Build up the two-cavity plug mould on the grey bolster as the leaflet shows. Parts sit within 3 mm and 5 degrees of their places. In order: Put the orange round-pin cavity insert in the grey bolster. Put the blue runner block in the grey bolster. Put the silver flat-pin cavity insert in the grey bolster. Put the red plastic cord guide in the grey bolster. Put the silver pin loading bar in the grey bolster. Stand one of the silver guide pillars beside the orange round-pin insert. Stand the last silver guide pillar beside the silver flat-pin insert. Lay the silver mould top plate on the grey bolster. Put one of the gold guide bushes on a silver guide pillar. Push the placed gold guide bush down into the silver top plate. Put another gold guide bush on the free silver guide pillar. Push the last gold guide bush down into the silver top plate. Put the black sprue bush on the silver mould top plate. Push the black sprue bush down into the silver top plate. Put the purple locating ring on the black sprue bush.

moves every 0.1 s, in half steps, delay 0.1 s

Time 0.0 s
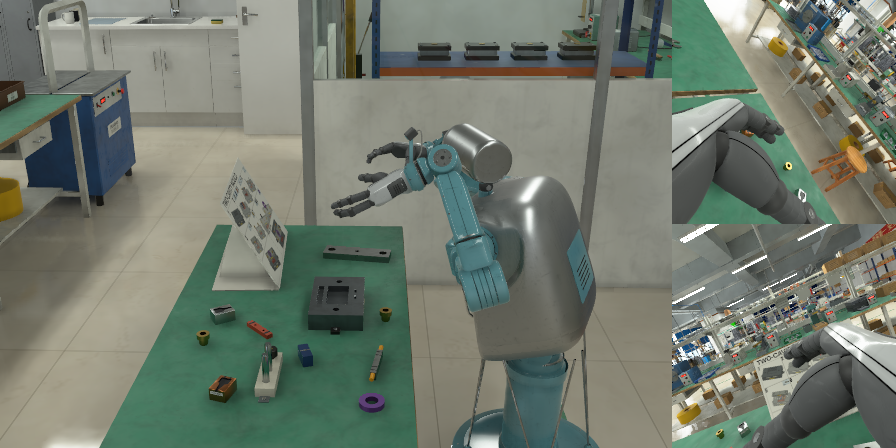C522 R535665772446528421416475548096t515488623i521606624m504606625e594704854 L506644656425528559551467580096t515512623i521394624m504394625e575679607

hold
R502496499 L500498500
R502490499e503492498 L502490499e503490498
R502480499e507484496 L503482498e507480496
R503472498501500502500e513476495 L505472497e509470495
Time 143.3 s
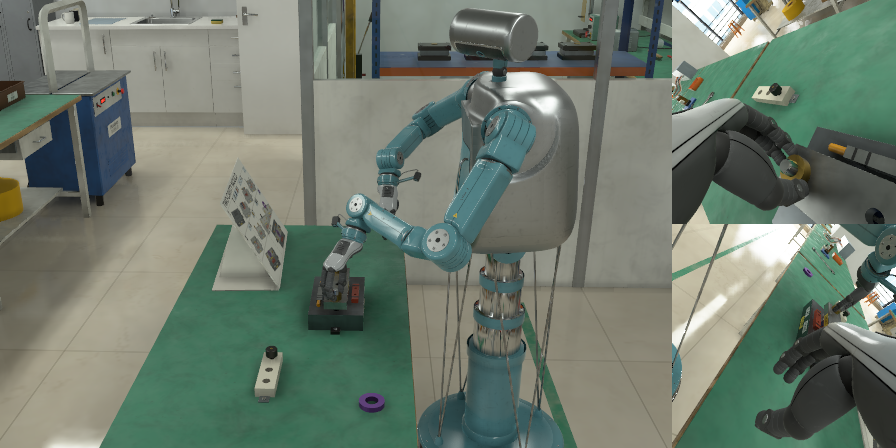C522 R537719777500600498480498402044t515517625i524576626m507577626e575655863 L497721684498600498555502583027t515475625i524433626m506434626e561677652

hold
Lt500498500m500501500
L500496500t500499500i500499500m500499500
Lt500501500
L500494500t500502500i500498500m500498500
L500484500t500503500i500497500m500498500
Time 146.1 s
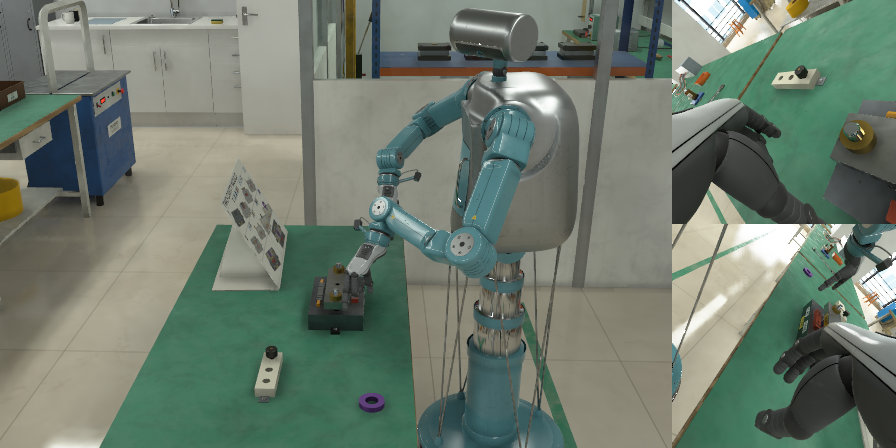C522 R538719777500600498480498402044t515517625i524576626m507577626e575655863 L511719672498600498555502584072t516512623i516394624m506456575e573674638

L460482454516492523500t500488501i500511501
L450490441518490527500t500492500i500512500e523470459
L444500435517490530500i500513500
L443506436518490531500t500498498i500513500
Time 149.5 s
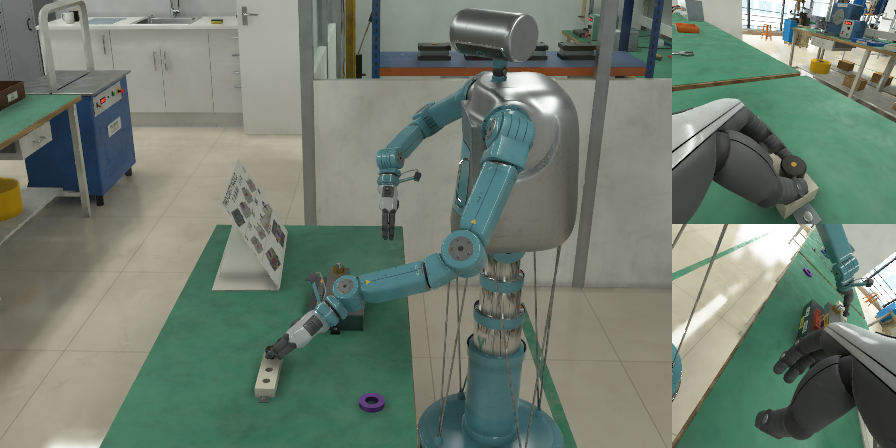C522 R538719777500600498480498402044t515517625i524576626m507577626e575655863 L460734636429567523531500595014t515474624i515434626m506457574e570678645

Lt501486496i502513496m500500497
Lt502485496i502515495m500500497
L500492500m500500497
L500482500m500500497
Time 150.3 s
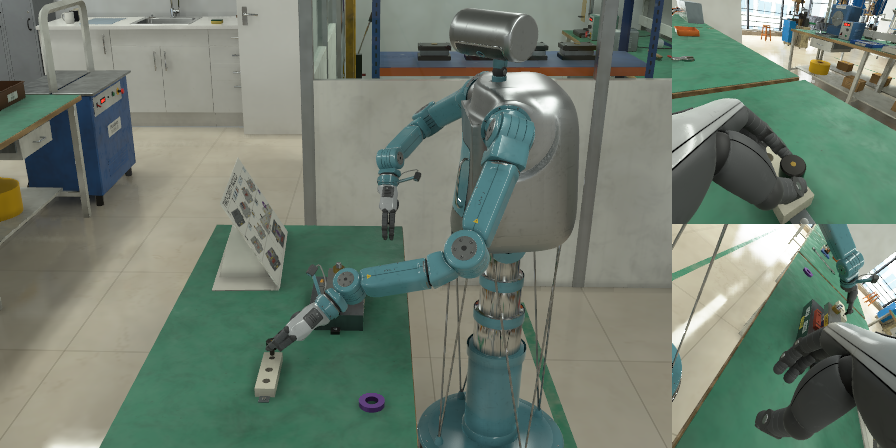C522 R537719777500600498480498402044t515517625i524576626m507577626e575655863 L461729637430567524532500595012t515472624i516435625m506456567e571677642

L545454578500530500500m500500497e544478452
L552462590500534500500e542482460
L552466595502534499500e537482468
L553470597502534499500m500499499e528482472
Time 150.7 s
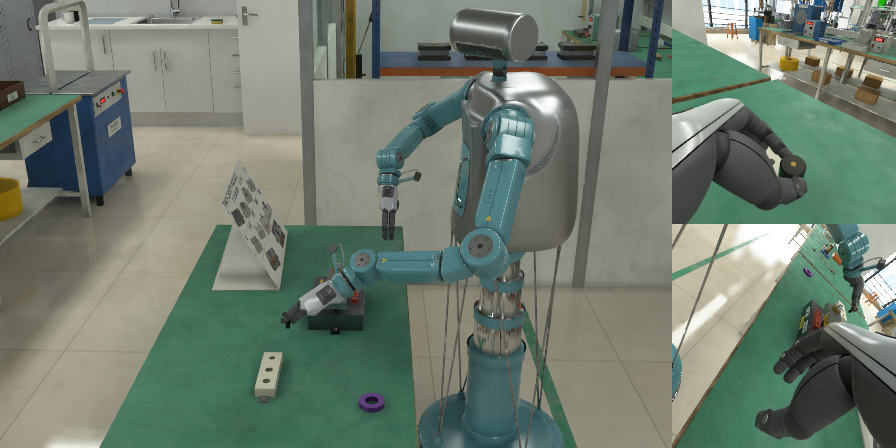C522 R538719777500600498480498402044t515517625i524576626m507577626e575655863 L471720654436567537551501586012t515472624i516435625m507456564e580673633

L553472597501534502500e522484478
L553476597501532502500e518488483
L553478597502532499500
L553480597502534499500
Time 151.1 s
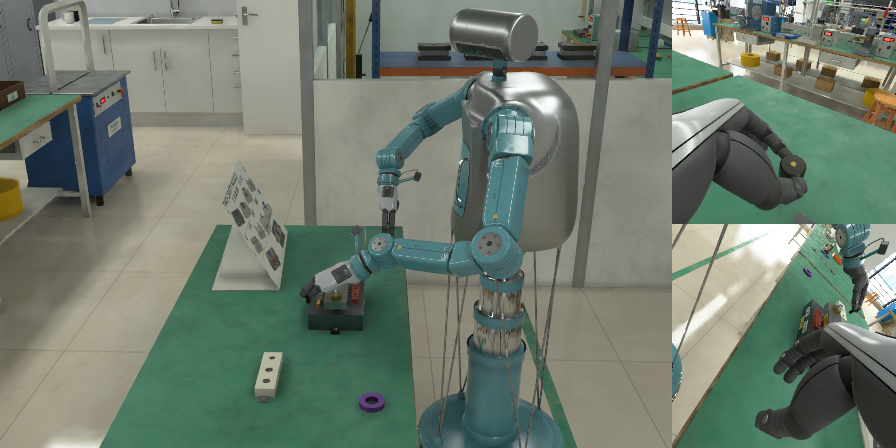C522 R538719777500600498480498402044t515517625i524576626m507577626e575655863 L482714675446567551569500572012t515472624i516435625m506455563e585670629

L554484598500534500500
L553488597500532500500
L548498588500530500500e496504505
L540510574500526500500
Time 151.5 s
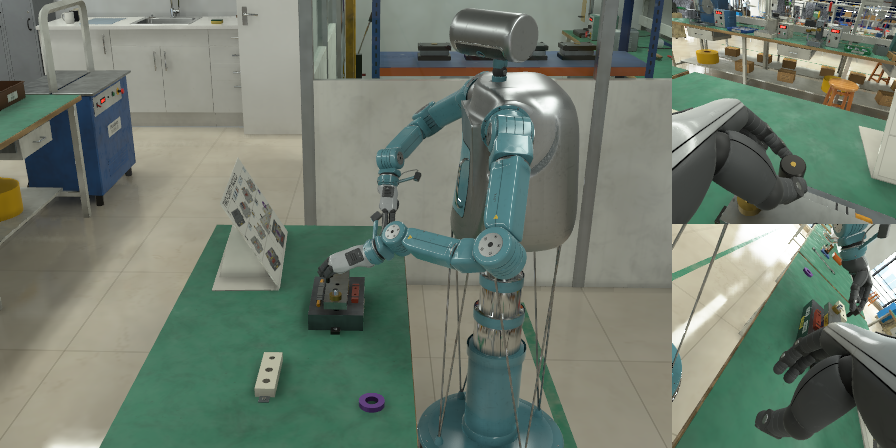C522 R538719777500600498480498402044t515517625i524576626m507577626e575655863 L494711695460567562584500554012t515472624i516435625m506455563e586670628

L523518544500518500500
L510520517
L502512499
L499504498
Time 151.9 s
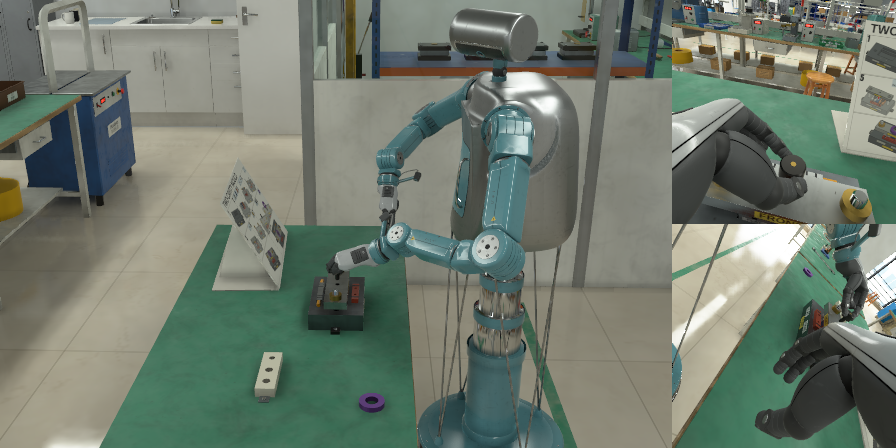C522 R538719777500600498480498402044t515517625i524576626m507577626e575655863 L499715704467567566589500545012t515472624i516435625m506455563e586672630

L499500498
hold
hold
L499508498501500497500
L497516499
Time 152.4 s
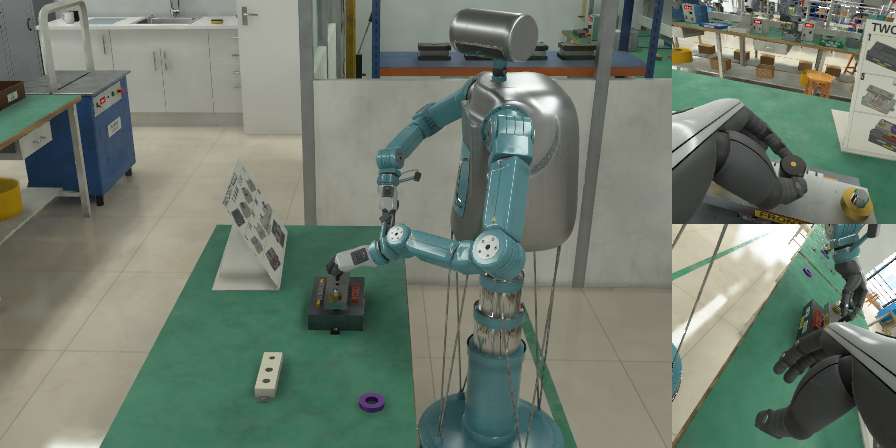C522 R538719777500600498480498402044t515517625i524576626m507577626e575655863 L499715703467567566589500545012t515472624i516435625m506455563e586672630

L498516501499502498500
L500510500
L500508500
L500510500
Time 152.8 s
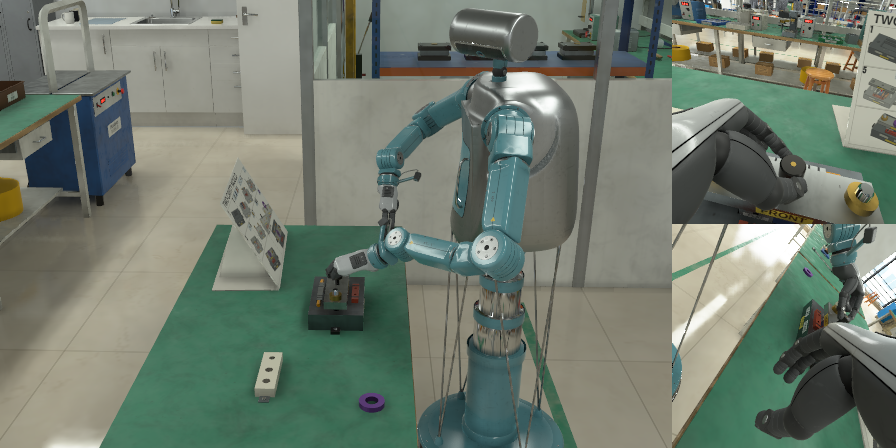C522 R538719777500600498480498402044t515517625i524576626m507577626e575655863 L498718703468568566590499544012t515472624i516435625m506455563e586672631

L500510500
L502510499
L503510501
hold
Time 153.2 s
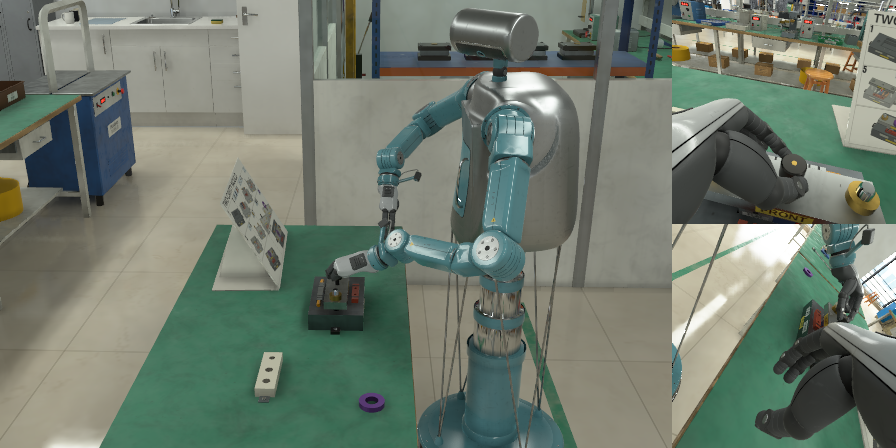C522 R538719777499600498480498402044t515517625i524576626m507577626e575655863 L498718703468568566590499544012t517472624i516436625m506455563e586673631

hold
hold
L500504500t500492498i500507498
L500500500500500500500t499500500i500501500
L499498498t500501500i500499500
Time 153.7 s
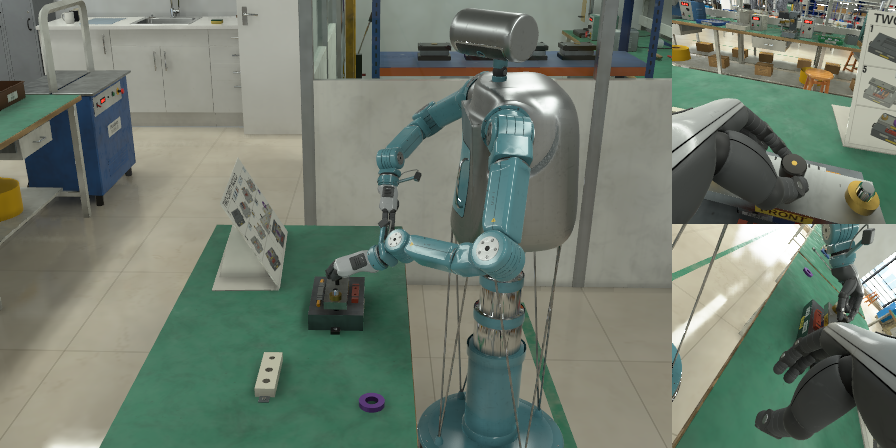C522 R538719777500600498480498402044t515517625i524576626m507577626e575655863 L498718703468568566590499544013t516473624i516435625m506455563e586673631

Lt500501500i500499500
L498496501487498494500t500502500i500498500
L498492504474498487500t500502500i500497500
L497488506467500482500t500503500e448488506
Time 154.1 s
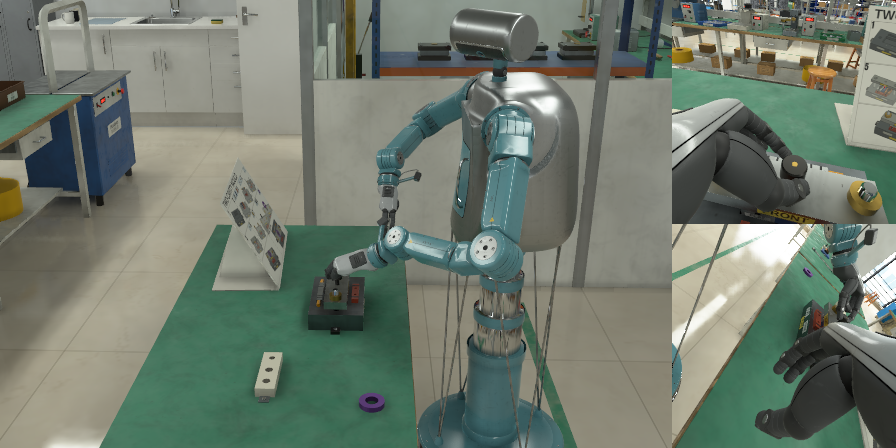C522 R538719777500600498480498402044t515517625i524576626m507577626e575655863 L498718703469572562589500545017t516475624i516433625m506455563e585673631

L499488507465500483500e445492513
L499488505465500483500i500498500m500501504e447498521
L499490505467500482500i500498500m500500506e450502529
L497490506467500482500t499501500i499498500m500500506
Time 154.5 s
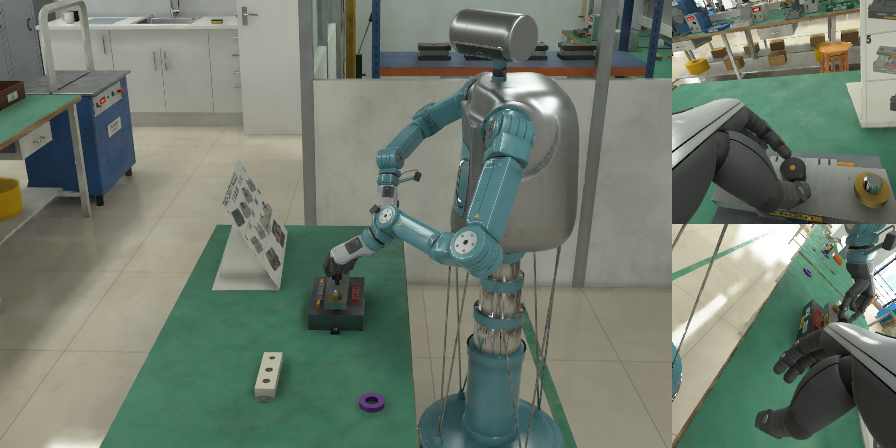C522 R538719777500600498480498402044t515517625i524576626m507577626e575656863 L498716703479588542589500545020t516478624i516430625m506456565e575671634

L499490505464500481500m500500506
L499490505464500481500m500501505
L497490506465500483500i500499500
L497492506467500482500
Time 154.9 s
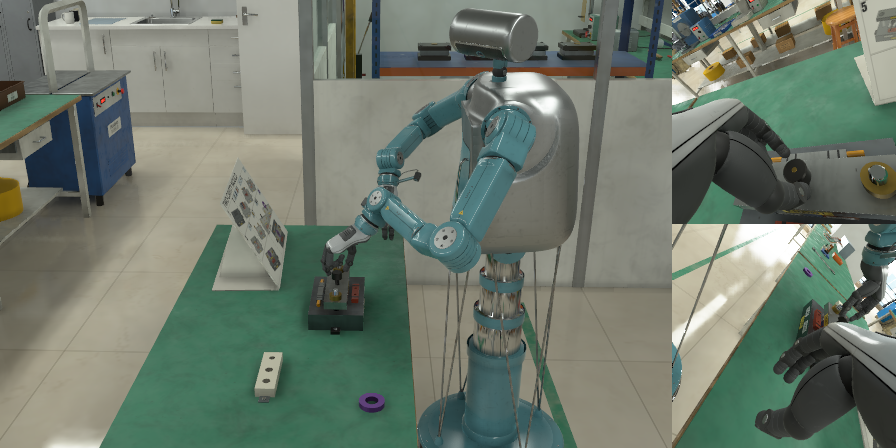C522 R537719777500600498480498402044t515517625i524576626m507577626e575655863 L498714704491598519589500545021t515478624i515428625m507457573e564672642

L497490506468500484500
L498494504479500491500
hold
L502500499499500498500
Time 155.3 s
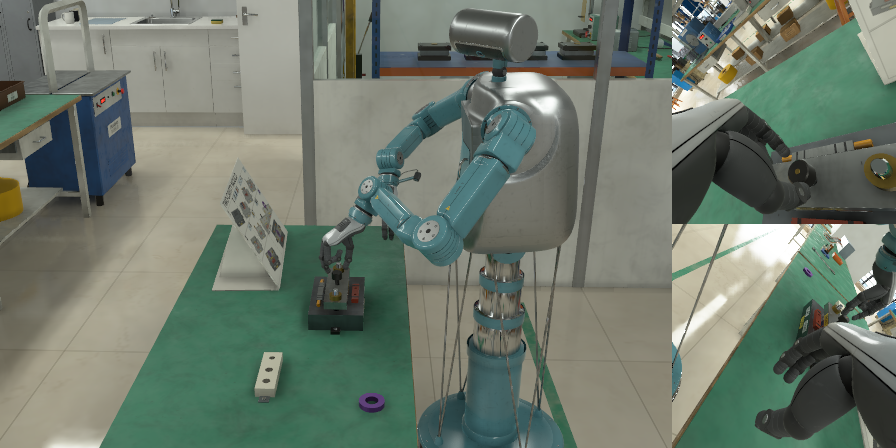C522 R537719778500600498480498402044t515517625i524576626m507577626e575655863 L498713704499600500589500545021t515478624i515428625m507457574e556672651

hold
hold
L498500501t500495500i500504500
L498500501
L499498503i500504500
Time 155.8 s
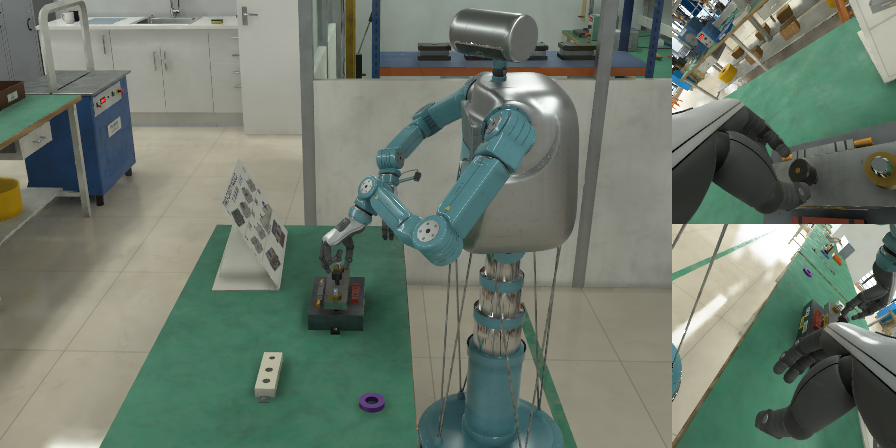C522 R538719777500600498480498402044t515517625i524576626m507577626e575655863 L498713704500600500589500545020t515478624i515428625m507457574e556672651

Lt500496500i500504500
L500500500i500504500
Lt500497500i500504500
Lt500496500i500504500
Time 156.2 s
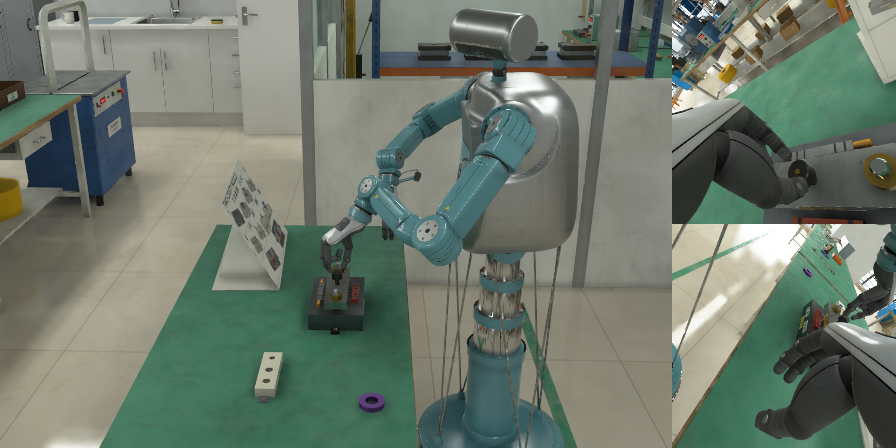C522 R538719777500600498480498402044t515517625i524576626m507577626e575655863 L498713705500600500589500545012t516472624i515434625m507457574e555672651

Li500504500
L500502500t499496500i500504500
L500504500t499496500i500504500
L500508500i500504500
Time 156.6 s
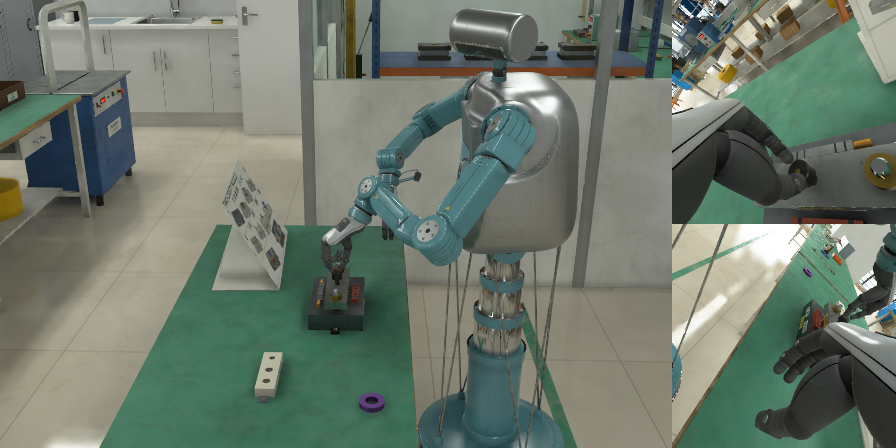C522 R538719777500600498480498402044t515517625i524576626m507577626e575655863 L498713704500600500589500545006t516468624i515438625m507457574e555672651

L500514500t500496500i500504500
L502518499t501496499i501505499
L504524500t501488496i502512496m500500498
L503528498t501494498i501506498
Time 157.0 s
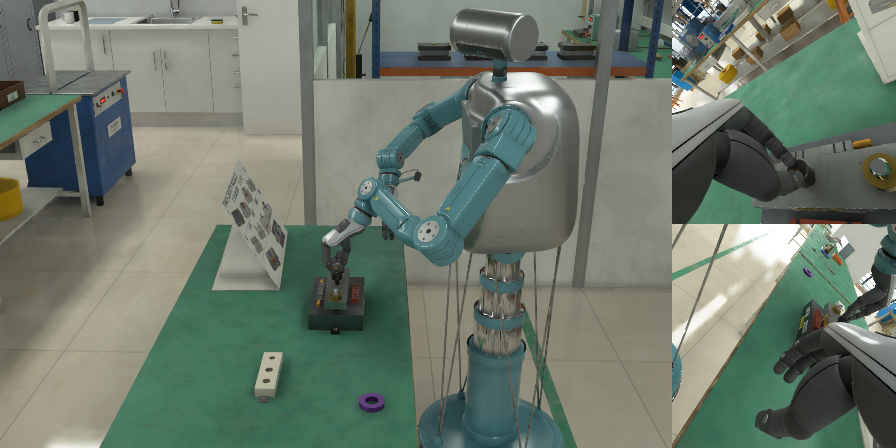C522 R538719778499600498480498402044t515517625i524576626m507577626e575655863 L498714704499600500589500545001t515465624i516441626m507457574e556673651

L503532498m500500498
L503536498m500500498
L505540497
L505540497
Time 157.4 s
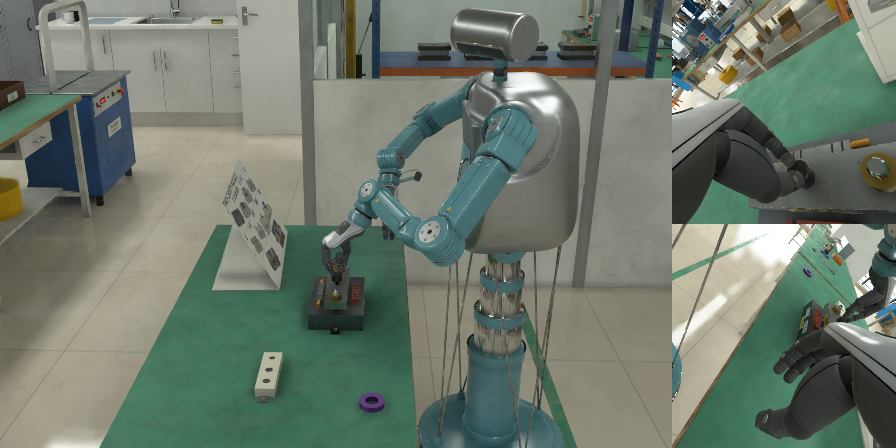C522 R538719778499600498480498402044t515517625i524576626m507577626e575655863 L497715705498600501589501545002t515466624i516442625m507457571e556673652

hold
hold
L507542496
L507548496
L507548496
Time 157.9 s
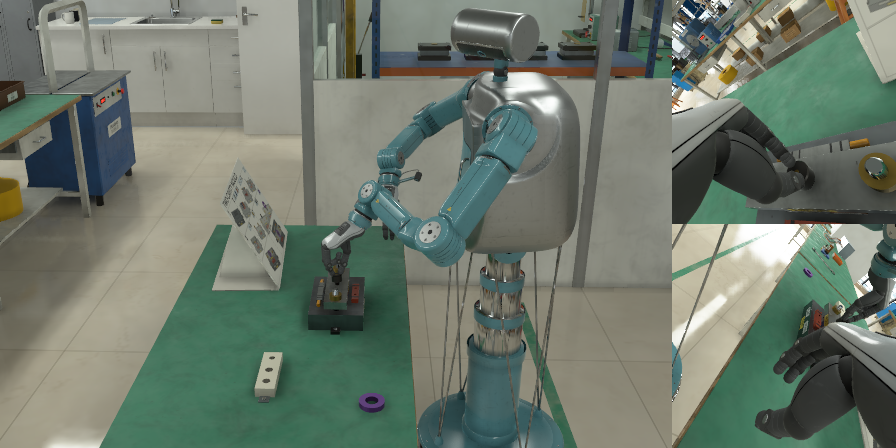C522 R538719778499600498480498402044t515517625i524576626m507577626e575656863 L497716705498600501589501545002t515467624i516443625m507457570e557673652

hold
hold
L507546496
Le506504499
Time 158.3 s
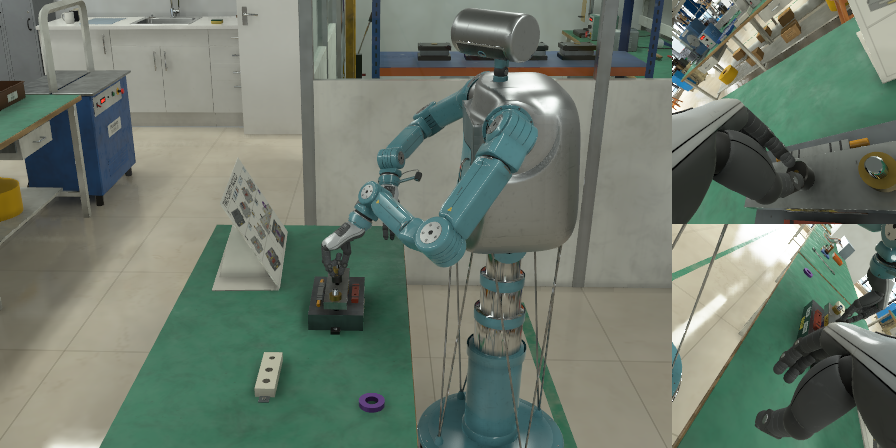C522 R538719778499600498480498402044t515517625i524576626m507577626e575656863 L497716705498600501589501545002t514467624i516442625m507457570e557674652

hold
hold
Lt502491498i501506498
Lt502490498i501507498
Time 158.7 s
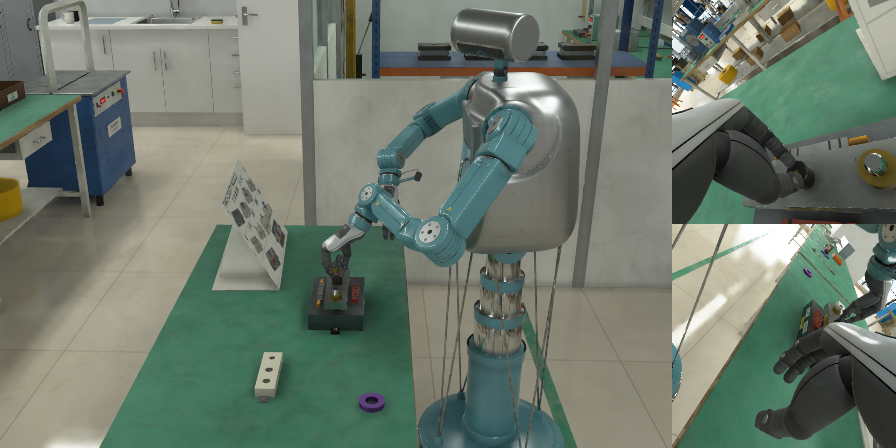C522 R538719778499600498480498402044t515517625i524576626m507577626e575655863 L497717705498600501589501545002t514466624i516442625m507457570e557673651

L505540497t502489497i501508497
Lt503488497i502510497m500500499
L506538499
Lt503486496i502512496
hold
Lt503484495i502513495m500500499
L506534499i502514495
L506518499t503490497i501507497m499500500
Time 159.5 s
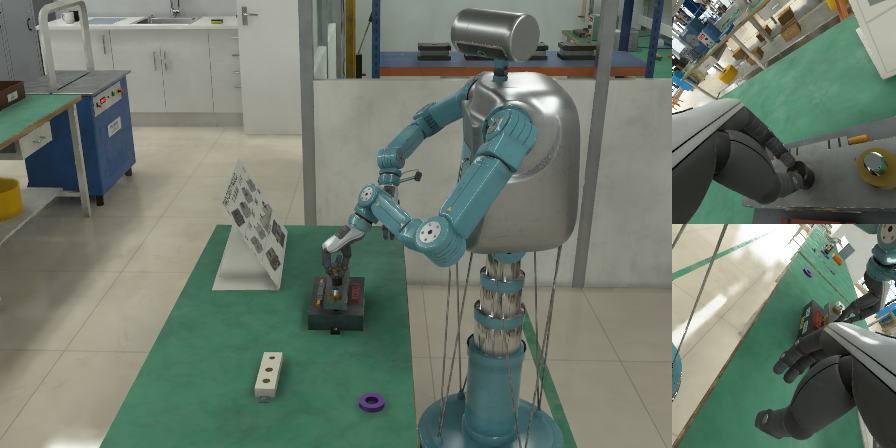C522 R538719778499600498480498402044t515517625i524576626m507577626e575655863 L497718705498600501589501545002t513466624i516442625m507457569e557673651

L504502500t502503500i500495500m500500502
L504498500t502512500i499487500m500500502
Lt501514501i499486501m500500502
L502498499m500500502
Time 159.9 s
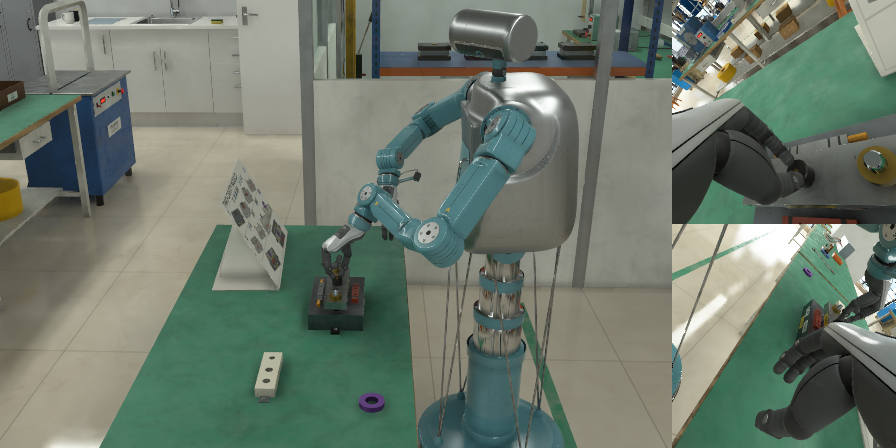C522 R537719777500600498480498402044t515517625i524576626m507577626e575656863 L498718705500600500589500545007t515469624i516438625m506456571e556673651

Lt500504500i500497500m500500502
L499508498m500500502
L500516500m500500502
L500520500
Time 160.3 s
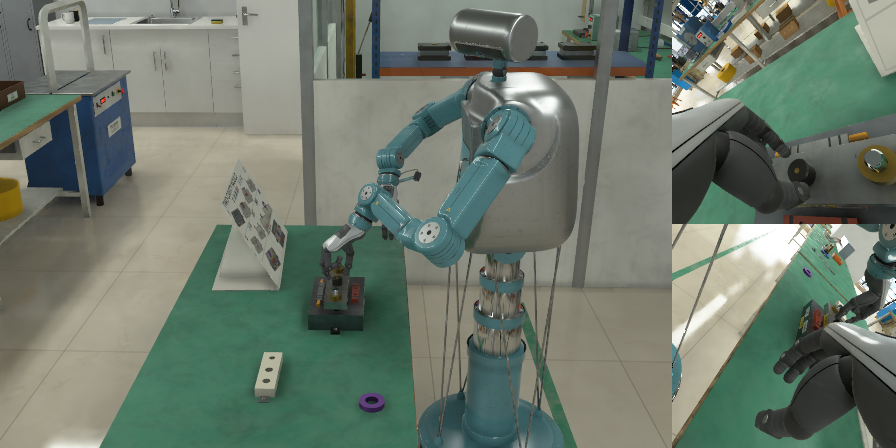C522 R537719777499600498480498402044t515517625i524576626m507577626e575655863 L498717704500600500589500545021t515478624i515428625m506457573e557673651

L500520500
L500514500
hold
hold
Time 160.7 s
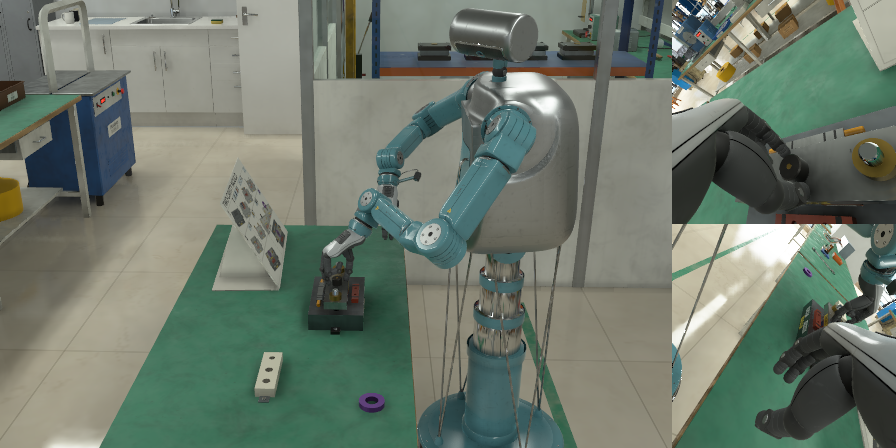C522 R538719777500600498480498402044t515517625i524576626m507577626e575655863 L498721704500600500589500545021t515478624i515428625m507457574e558674652

hold
Lt500496500i500504500
hold
Lt500496500i500504500
Lt500496500i500504500
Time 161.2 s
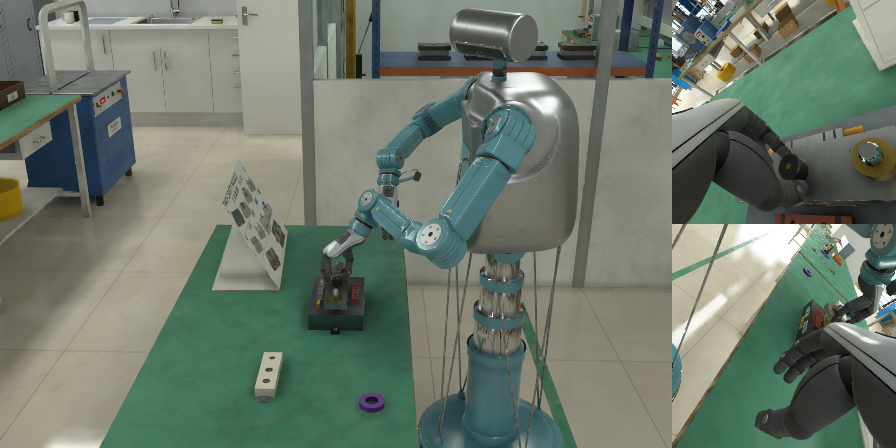C522 R538719777500600498480498402044t515517625i524576626m507577626e575655863 L498722704500600500589500545016t515475624i515432625m507457574e558674652

Li500504500
Lt500496500i499500500
Lt500498499i500503499m500500499
Lm500500497
L500500500t500497499i501505499
L500498500m500500497
L500494500m500500498
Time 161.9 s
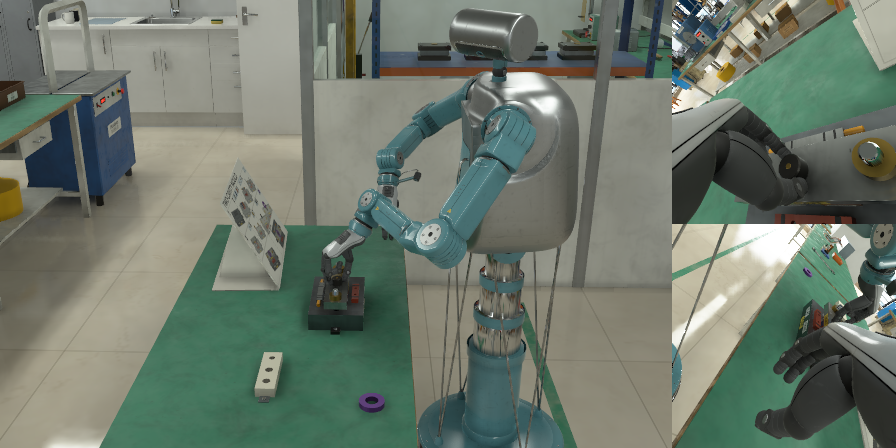C522 R537719777500600498480498402044t515517625i524576626m507577626e575655863 L498722704500600500589500545013t515473624i515434625m507457572e558674652

L500494500m500500498
L500494500
hold
hold
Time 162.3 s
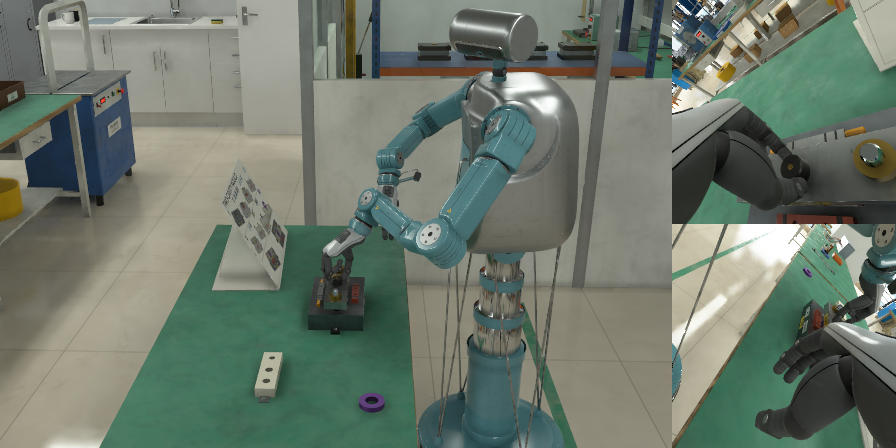C522 R537719777500600498480498402044t515517625i524576626m507577626e575655863 L498721704500600500589500545013t515473624i515434625m507456569e558674652

hold
L501496502t500498500i500502500
Lt500499500i500499500
Lt500501500
L500496500t500502500i500499500
L500482500t500503500i500498500
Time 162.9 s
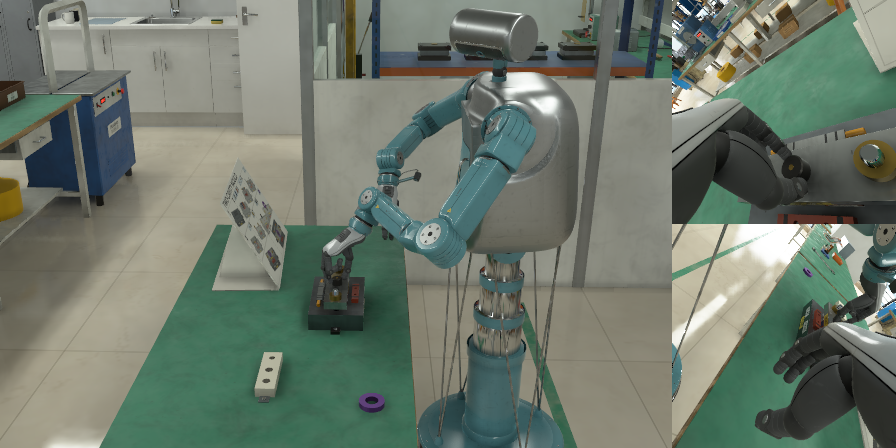C522 R538719777500600498480498402044t515517625i524576626m507577626e575655863 L498720704500600500589500545014t515473624i515432626m507456569e558674652

L498466497t500504500i500497500
L488446484t500505500i500495500m500500502
L479436471t500504500i500495500e482468476
L474450462t500503500m500500504
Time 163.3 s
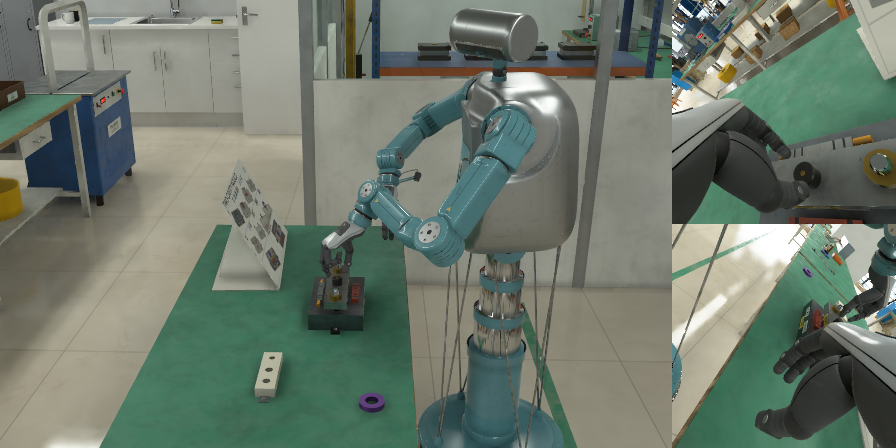C522 R538719777500600498480498402044t515517625i524576626m507577626e575655863 L497713703500600500589500545020t515478624i515429626m507457570e556672650

L475472461
L485492474
hold
hold
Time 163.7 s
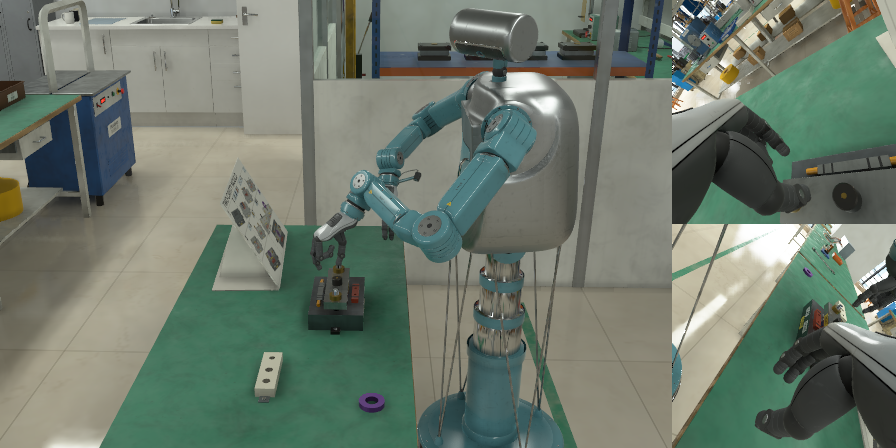C522 R538719777500600498480498402044t515517625i524576626m507577626e575655863 L493706696500600500589500545024t515480624i515426626m507457573e555667646

L500500500
hold
L500486500
L500460500
L500434500
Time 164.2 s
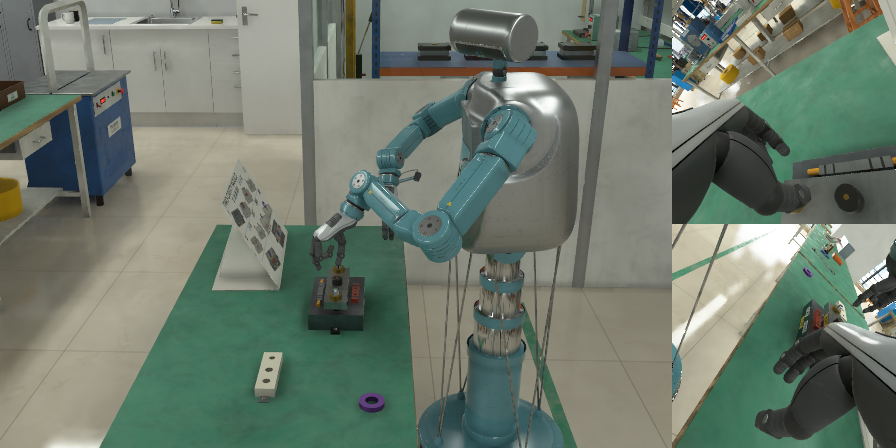C522 R538719777500600498480498402044t515517625i524576626m507577626e575655863 L493705696500600500589500545024t515480624i515426626m507457574e554667645

L500416500
L501408502
L499406503e466464505
L500420500
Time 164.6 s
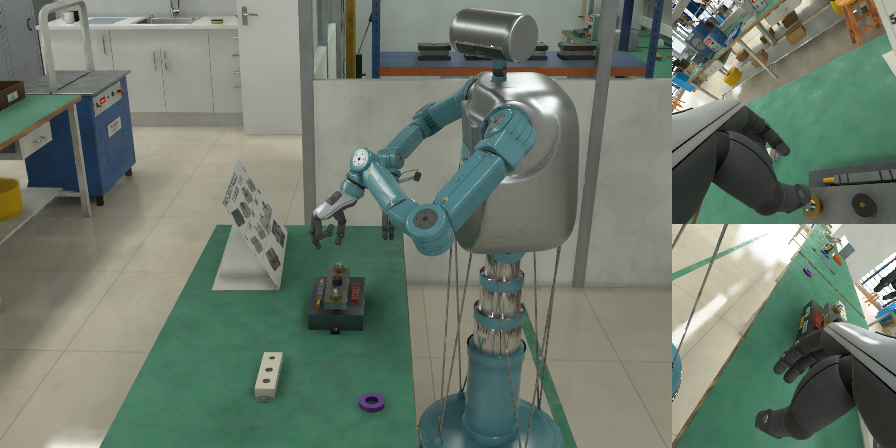C522 R538719777500600498480498402044t515517625i524576626m507577626e575655863 L493689696500600500589500545024t515480624i515426626m507457574e550663646

L500444500
L500470500
hold
L500498500
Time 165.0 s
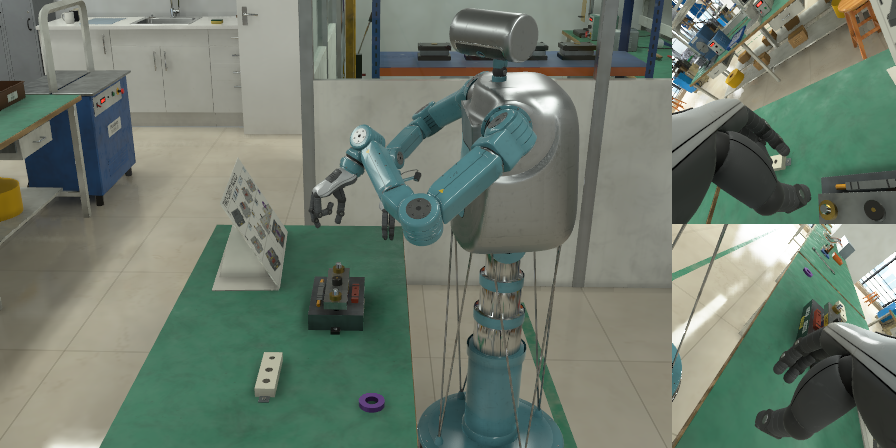C522 R538719777500600498480498402044t515517625i524576626m507577626e575655863 L493677696500600500589500545024t515480624i515426626m507457574e545657647

hold
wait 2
L498506501502502499500
L498514504507504496500
L498522504514506492500e514516497
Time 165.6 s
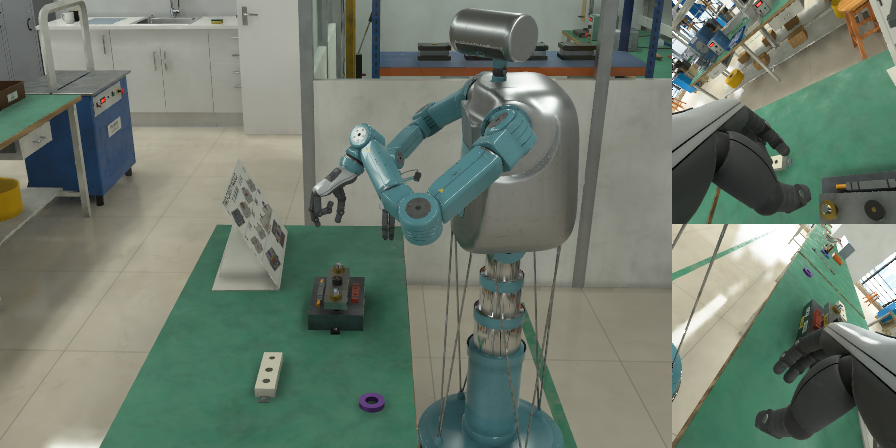C522 R538719777500600498480498402044t515517625i524576626m507577626e575655863 L493677696500600501590499544024t515480624i515426626m507457574e545657647

L495528503519508489500e522528499
L494536501525508488500e530536499
L493542499530508488500e537540497
L492548493535508489500e545544495
